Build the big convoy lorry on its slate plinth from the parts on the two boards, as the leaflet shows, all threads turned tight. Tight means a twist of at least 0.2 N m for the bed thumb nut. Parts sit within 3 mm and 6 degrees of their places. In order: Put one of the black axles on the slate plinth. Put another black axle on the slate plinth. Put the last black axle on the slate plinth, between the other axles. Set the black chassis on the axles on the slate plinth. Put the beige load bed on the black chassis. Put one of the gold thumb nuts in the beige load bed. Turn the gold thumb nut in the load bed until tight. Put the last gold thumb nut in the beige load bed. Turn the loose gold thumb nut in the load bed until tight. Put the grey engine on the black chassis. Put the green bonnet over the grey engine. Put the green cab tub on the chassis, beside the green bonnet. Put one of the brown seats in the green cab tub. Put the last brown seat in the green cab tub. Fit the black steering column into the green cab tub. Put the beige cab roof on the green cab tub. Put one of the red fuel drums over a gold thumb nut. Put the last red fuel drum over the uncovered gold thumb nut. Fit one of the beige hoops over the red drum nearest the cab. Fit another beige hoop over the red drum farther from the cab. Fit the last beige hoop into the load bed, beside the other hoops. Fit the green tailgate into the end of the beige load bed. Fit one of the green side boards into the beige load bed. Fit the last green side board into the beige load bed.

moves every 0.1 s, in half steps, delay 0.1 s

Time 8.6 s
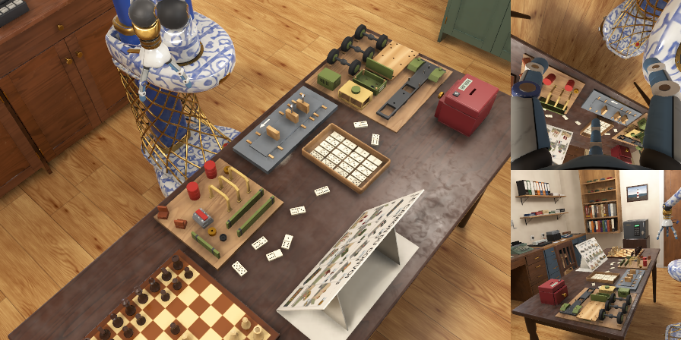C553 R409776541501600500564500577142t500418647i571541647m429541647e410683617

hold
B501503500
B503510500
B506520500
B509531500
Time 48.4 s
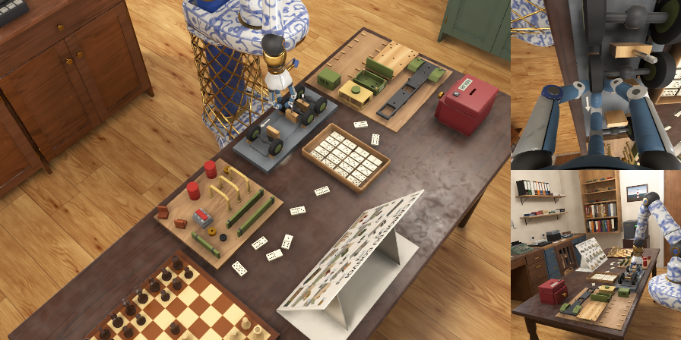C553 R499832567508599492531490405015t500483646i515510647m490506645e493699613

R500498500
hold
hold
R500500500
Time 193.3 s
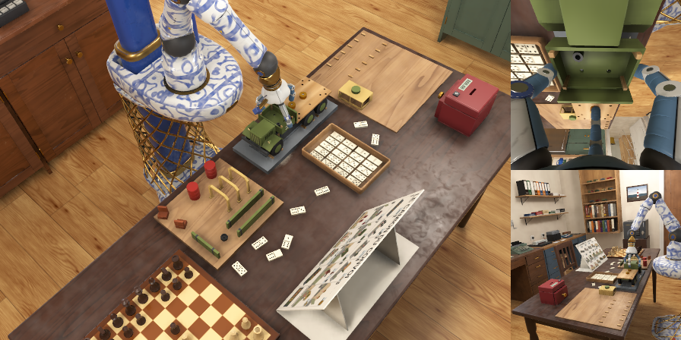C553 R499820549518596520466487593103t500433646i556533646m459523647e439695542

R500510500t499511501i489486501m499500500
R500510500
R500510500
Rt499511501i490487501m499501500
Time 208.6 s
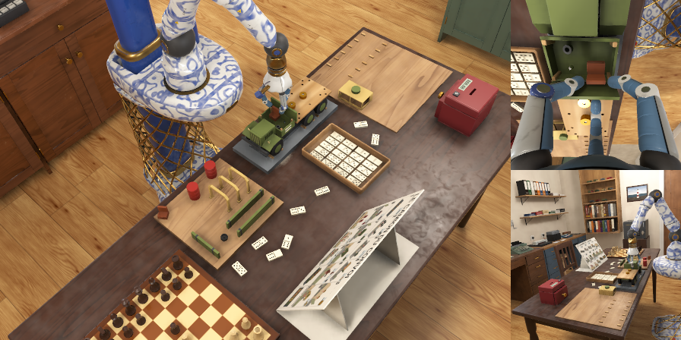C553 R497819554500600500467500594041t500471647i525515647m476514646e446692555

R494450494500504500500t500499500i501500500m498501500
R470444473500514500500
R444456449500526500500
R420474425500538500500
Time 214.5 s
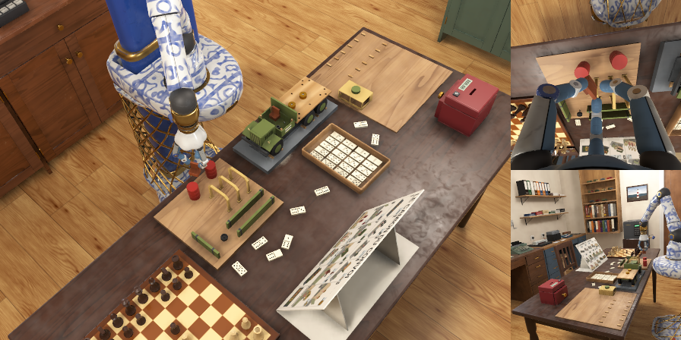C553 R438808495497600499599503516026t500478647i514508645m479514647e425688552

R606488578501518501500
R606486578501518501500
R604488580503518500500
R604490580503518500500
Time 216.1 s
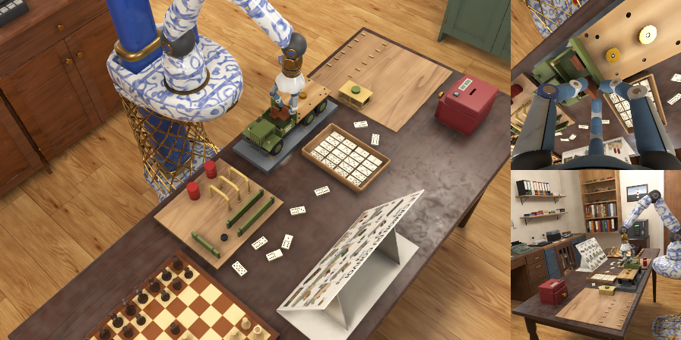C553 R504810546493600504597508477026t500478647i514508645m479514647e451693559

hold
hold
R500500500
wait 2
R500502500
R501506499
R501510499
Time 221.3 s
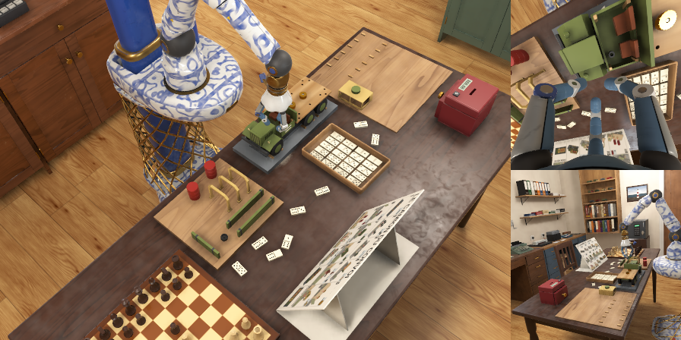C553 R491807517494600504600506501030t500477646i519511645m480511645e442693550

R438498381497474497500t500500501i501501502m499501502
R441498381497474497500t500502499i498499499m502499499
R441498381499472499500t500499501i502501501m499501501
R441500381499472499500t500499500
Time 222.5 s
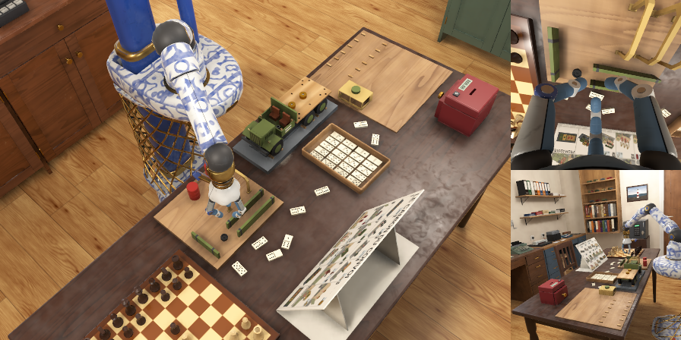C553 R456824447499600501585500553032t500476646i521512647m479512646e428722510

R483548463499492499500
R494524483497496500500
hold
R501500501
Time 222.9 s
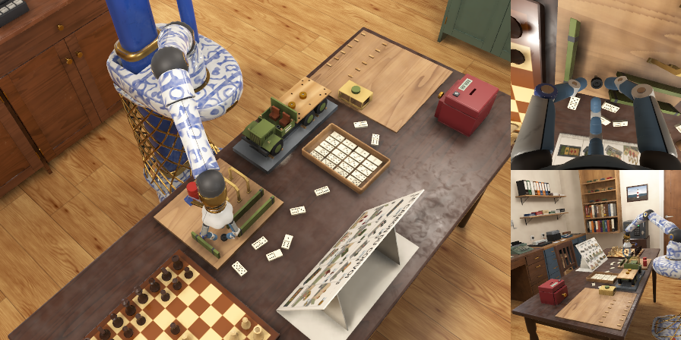C553 R453833441500600501582500557032t500476646i521512647m479512646e427729506

hold
hold
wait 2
R503512500
R506524500500500497500
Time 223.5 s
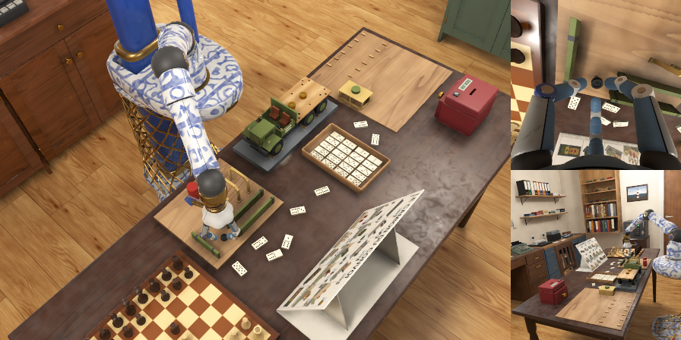C553 R453833441500600500582500557032t500476646i521512647m479512646e428729506

R506530500
R503526500
R500514500
hold
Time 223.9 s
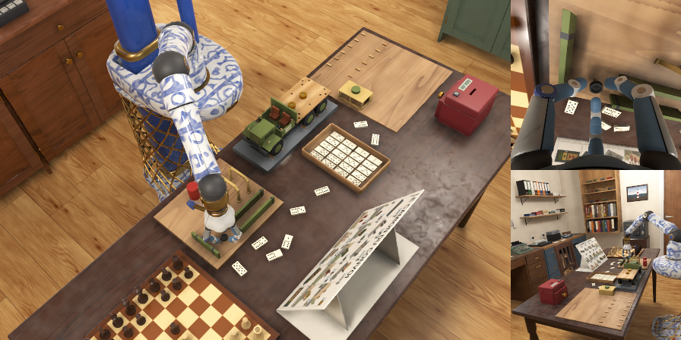C553 R454839441501600500582499557032t500476646i521512647m479512646e428732504

hold
Rt500502500i497498500m502499500
Rt500504500i495497500m504498500
Rt500504500
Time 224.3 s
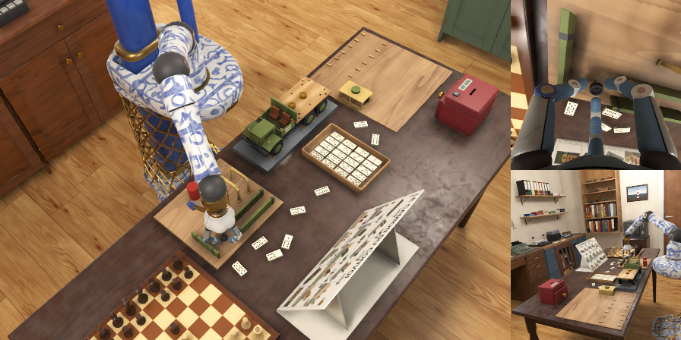C553 R454839441501600500582499557028t500478646i519511647m481511647e428731504

Rt500504500i495497499m504498500
Rt500504500i495497499m504497500
Rt500504500i495497500m504497500
Rt500500501i499500500m501500500
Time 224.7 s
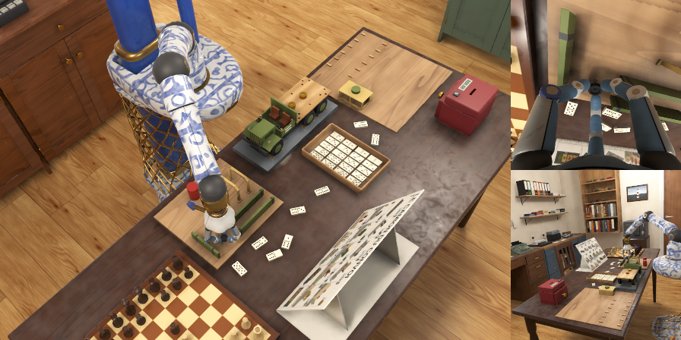C553 R454839441501600500582499557019t500482647i514508647m484509647e428731504

Rt500503498i496498497m505498497
Rt500505497i493496496m507496496
hold
Rt500506498i493496497m507496497
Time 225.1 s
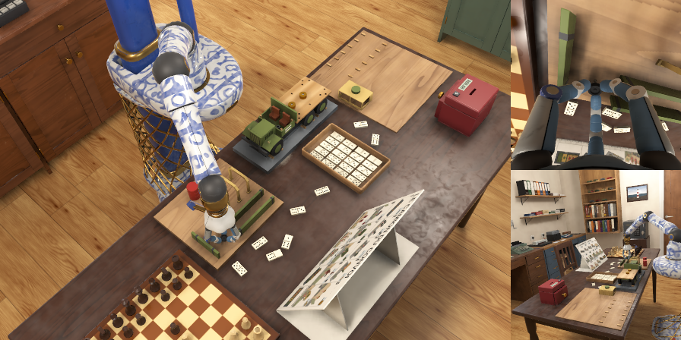C553 R454839441501600500582499557018t500482646i513508646m485509646e428731504

hold
hold
R500482500
R500460500
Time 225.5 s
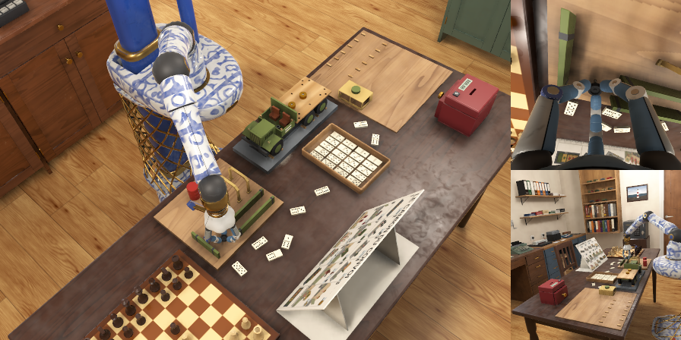C553 R454838441501600500582499557017t500483646i513508646m485509646e428731505

R500430500
R503408503500498500500
R511394523500494500500
R522398548501488501500
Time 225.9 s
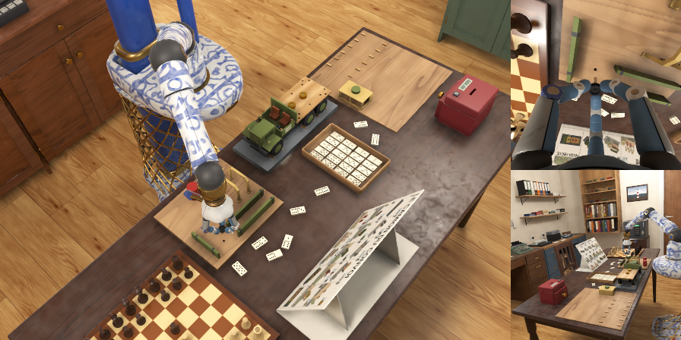C553 R455820442501600499581499559017t500483646i513508646m485509646e427720510

R536428582501478501500
R550464611503470500500
R556482625503468500500
R556486628503468500500
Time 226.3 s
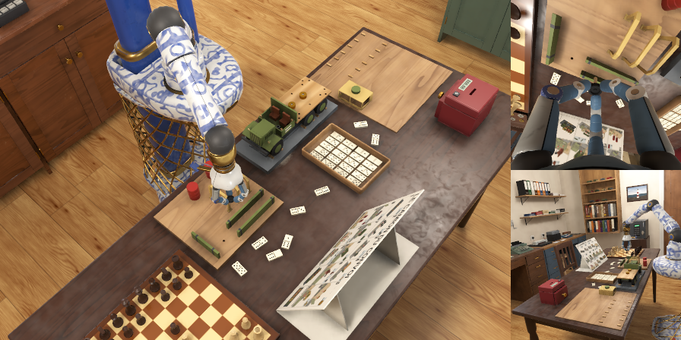C553 R464809463501600499569500573017t500483646i513508646m485509646e428705524

R556488628501468501500
R555488626501468501500
R556486628503466500500
R556486628503466500500
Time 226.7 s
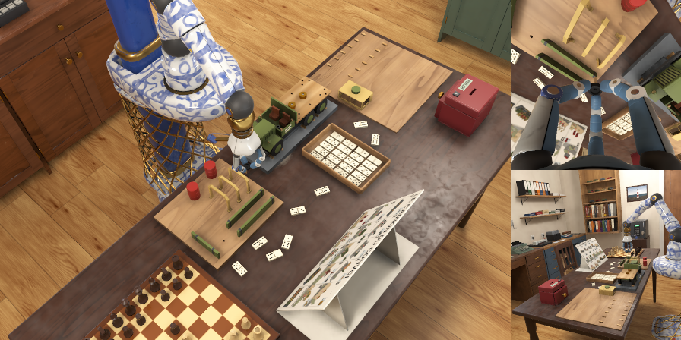C553 R475807490500600499550501587017t500483646i513508646m485509646e430695538

R556488628503466500500
R557488626503468500500
R557488626503468500500i494495497
R555494623501468499500
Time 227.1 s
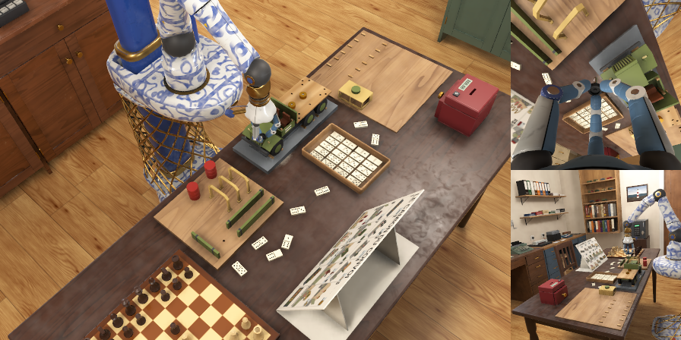C553 R487804516500600499528501596017t500483646i513508646m485509646e433690550

R549518612501470499500
R539544594503476500500
R527556561503484500500
R513550530
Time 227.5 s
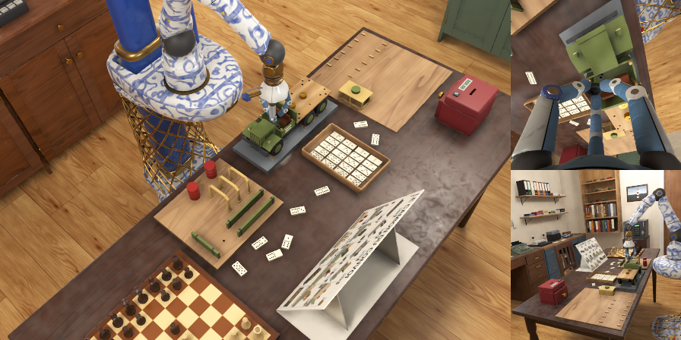C553 R495811535500600499511501599017t500483646i514508646m485509646e439691552

R504530510e514512477
hold
R500500500
hold
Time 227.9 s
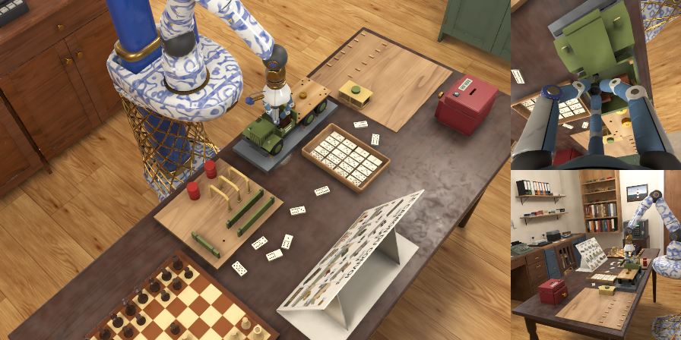C553 R495815536500600500511500599017t500483646i514508646m485509646e441693549

hold
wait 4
R500500500m506495498
R499500499500500497500
R497502500500500494500
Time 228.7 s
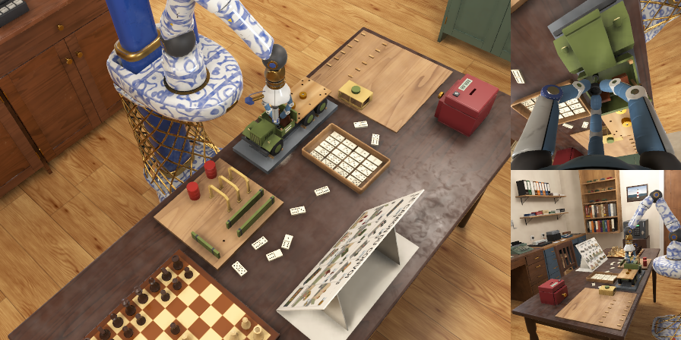C553 R496815536501600500511500599017t500483646i513507646m485509647e441692549

R494502500500500492500
R496500501501500490500
R497500500501500493500
R497502500501500496500
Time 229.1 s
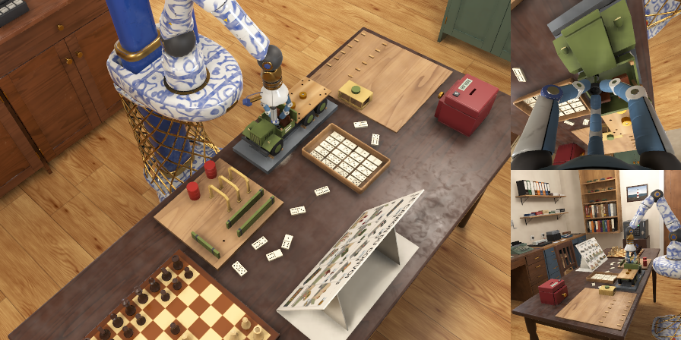C553 R495815536507600500510499599017t500482646i513507646m485508647e438691550

hold
R500502500
R500506500
R500508500
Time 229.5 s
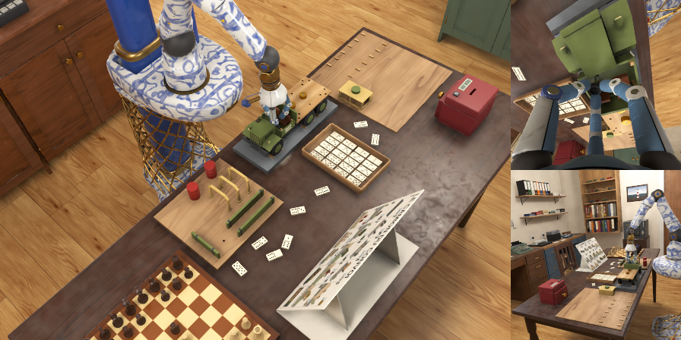C553 R495816536508600501511498599017t500482646i513507646m485508647e438692549

R500506500
R500506500
R500500500
hold
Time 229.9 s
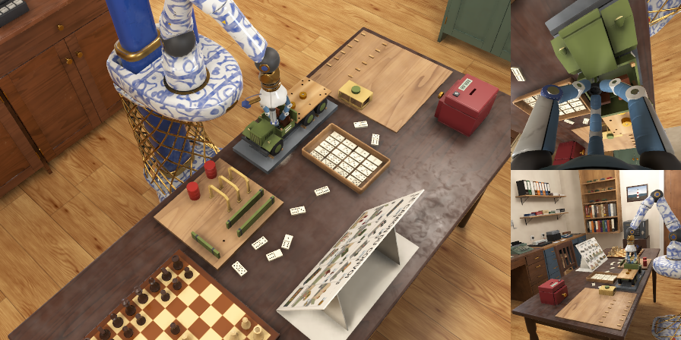C553 R495817536508600501511499599017t500483646i513508646m485509647e439692549

hold
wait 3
R500496500500500497500m507496496
R499492499501500493500
R497494500
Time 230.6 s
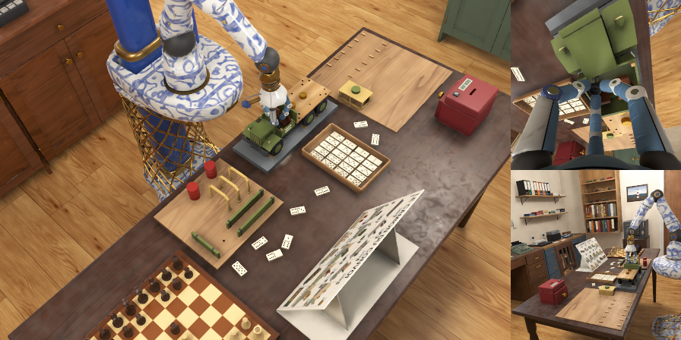C553 R495816536509600501511498599017t500482646i513507646m485508647e437691549

hold
hold
hold
hold
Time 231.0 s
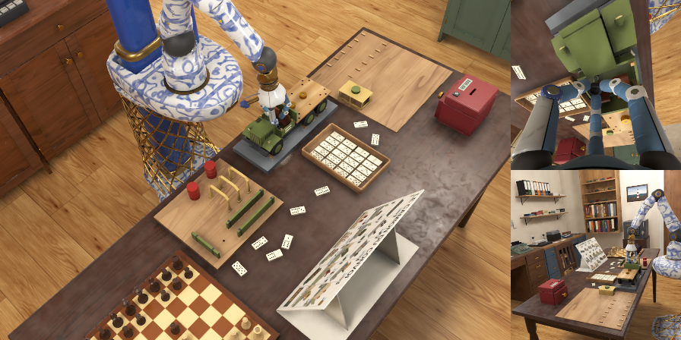C553 R495816536511599501511497599017t500482646i513507646m485509647e437691549

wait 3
R500500500501500499500
R503502500503500497500
R500504500
R500506500
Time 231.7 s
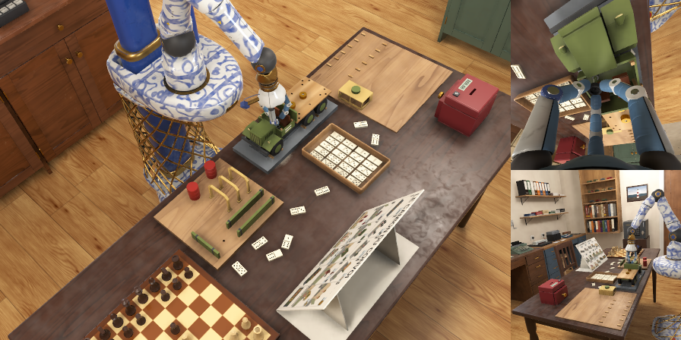C553 R495816536512599503510496599017t500482646i513507646m485509647e437692548

R500506500
R500508500
R500510500
R500498500
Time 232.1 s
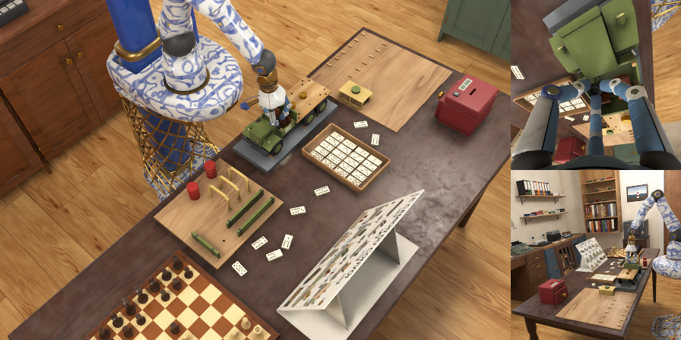C553 R495817536512599503510496599017t500483646i513507646m485509646e437692548

hold
hold
hold
hold
hold
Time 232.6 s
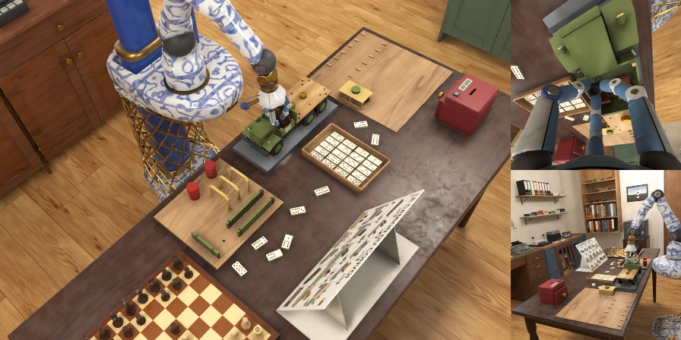C553 R495817536512599503510496599017t500482646i513507646m485509646e437692548

R497496500499500501500
R497492500
R500494500499500501500i494496497m506495497
hold
hold
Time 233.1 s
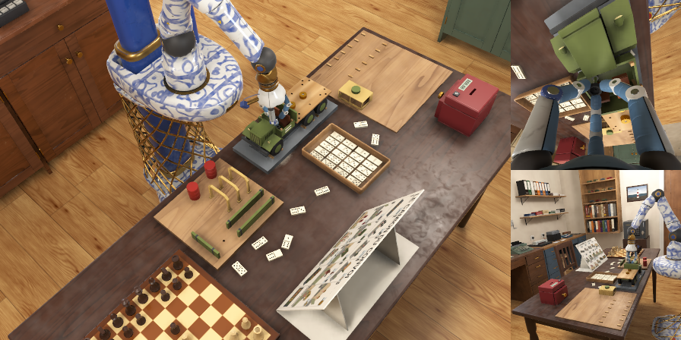C553 R495816536511599502510497599017t500482646i513507646m485509646e437691549

hold
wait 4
R499500501500500497500
R499500501501500496500
hold
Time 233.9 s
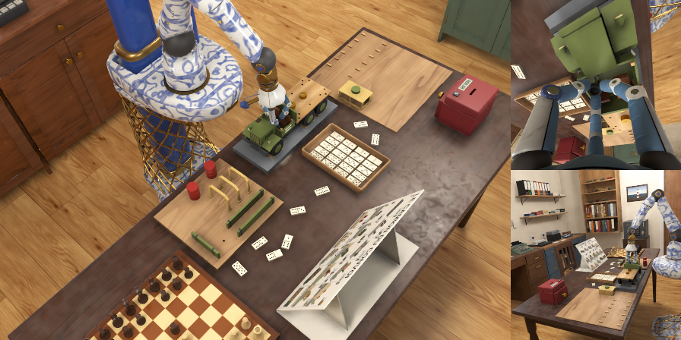C553 R495816536513599502510497599017t500482647i513507646m485508646e436691549

R499502499501500499500
R500504500
R500506500
R500506500
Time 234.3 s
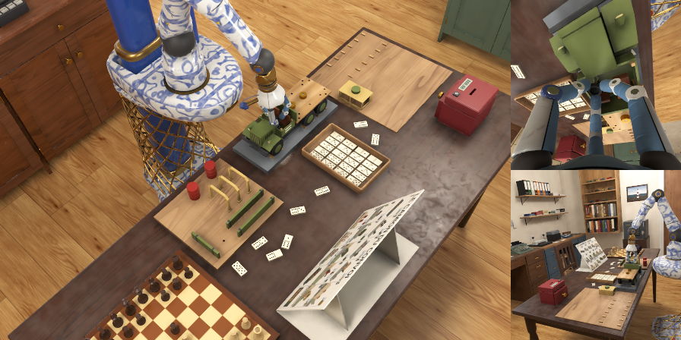C553 R495817536513599503510496599017t500482647i513507646m485508646e436692548

R500506500
R500508500
R500498500
hold
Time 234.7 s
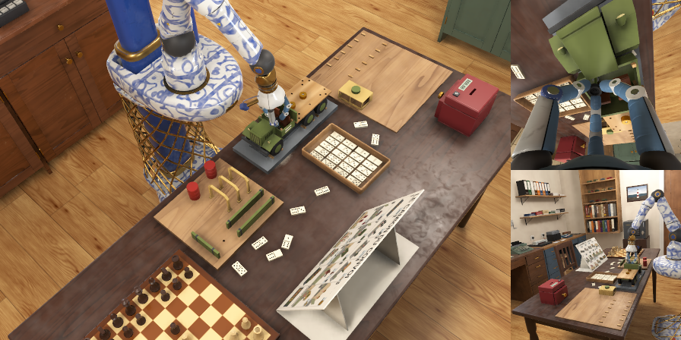C553 R495817536513599502510496599017t500482646i513508646m485508646e437692548

hold
hold
R500500500
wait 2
R500496500499500501500
R500494500497500503500
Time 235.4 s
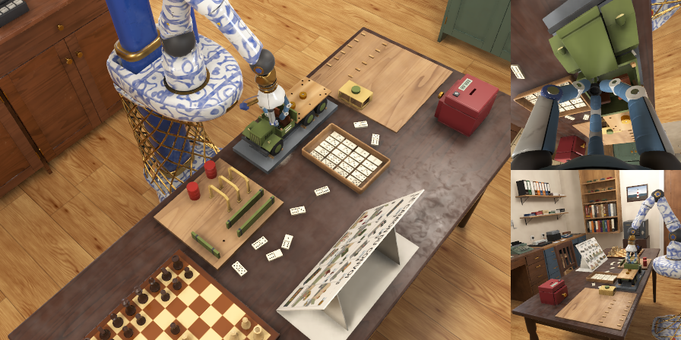C553 R495817536513599502510496599017t500482647i513508646m485508646e437692548

R501494501496500507500
R500496500494500508500
R501498499
hold
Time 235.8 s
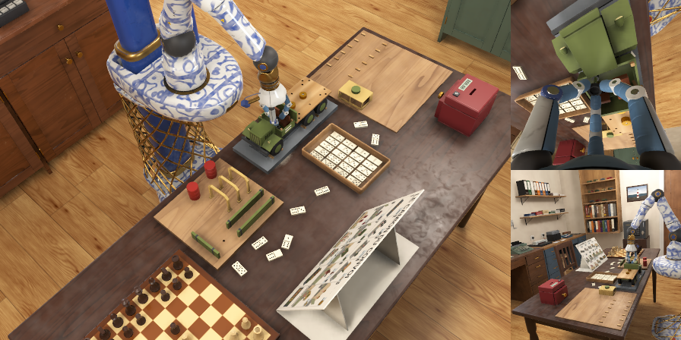C553 R495816536509600499510500599017t500482647i513508646m485508646e438691550

Rt500507497i495496498
hold
hold
hold
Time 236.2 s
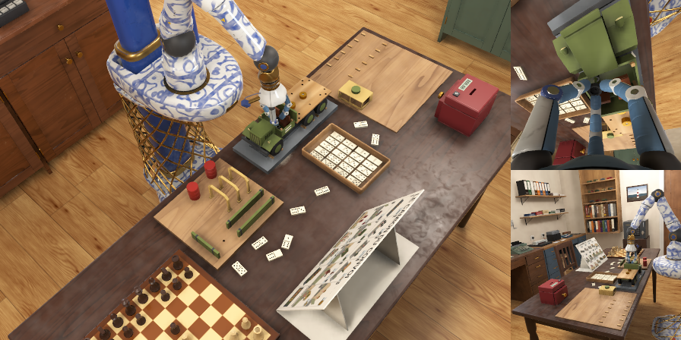C553 R495816536509600499510500599017t500482646i514508647m485508646e438691550

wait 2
R501500501501500501500
R501502501
R500504500503500500500
R500506500
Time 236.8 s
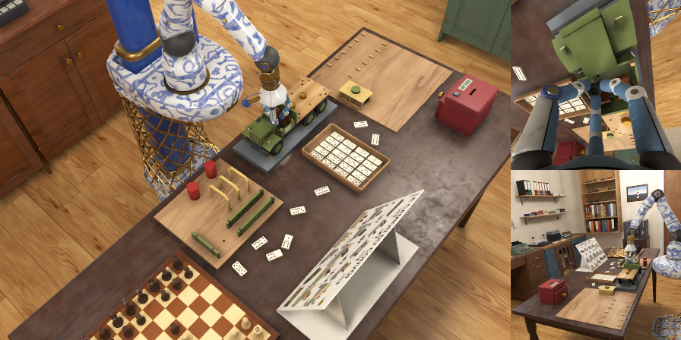C553 R495816536508600500510499599017t500482646i514508647m485508646e439692549

R500506500
R500506500
R500500500
hold
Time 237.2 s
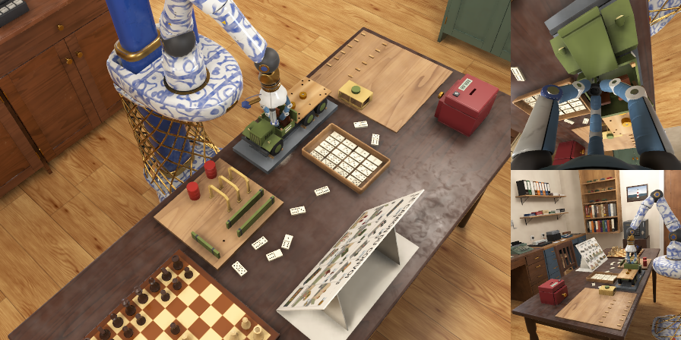C553 R495817536509600501510498599017t500483646i513508647m485508646e439692549

R500500500
hold
hold
hold
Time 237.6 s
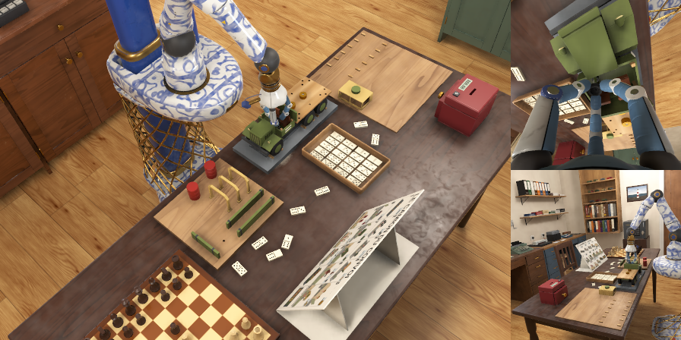C553 R495817536508600501510498599017t500483646i514508647m485508646e439692549

R499496499
R499492499501500499500
hold
R500498500503500500500
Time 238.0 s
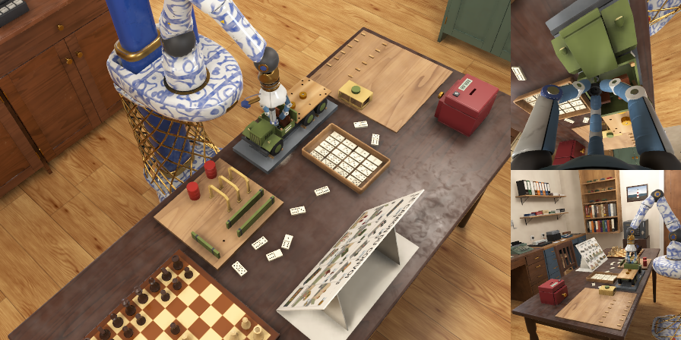C553 R495816536509600501510498599017t500483646i514508647m485509646e438692549

hold
hold
Ri494495496m505496497
hold
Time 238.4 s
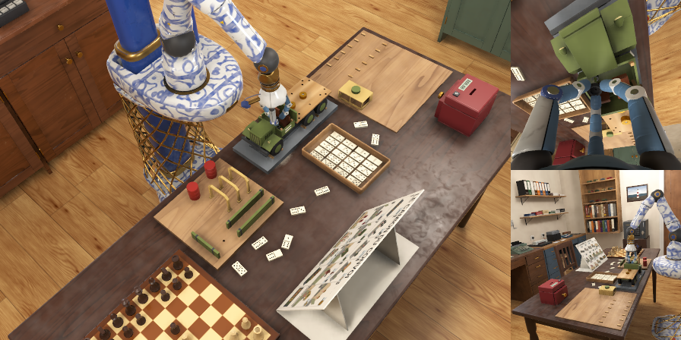C553 R495816536509600502510497599017t500483646i514508647m485509646e438692549

hold
hold
hold
R501500499501500501500
R501500499503500503500
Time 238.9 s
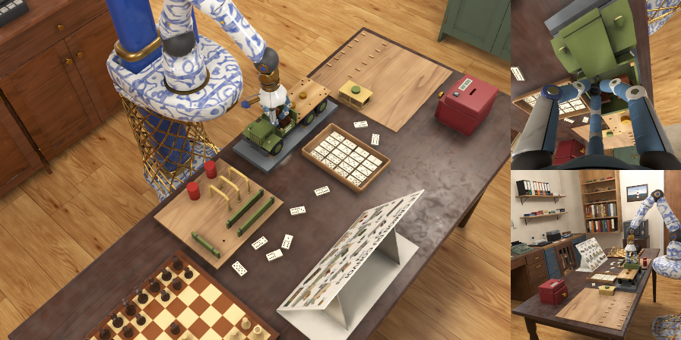C553 R495816536509600502510497599017t500483646i513507646m485509646e438692548

hold
R500502500
hold
R500504500
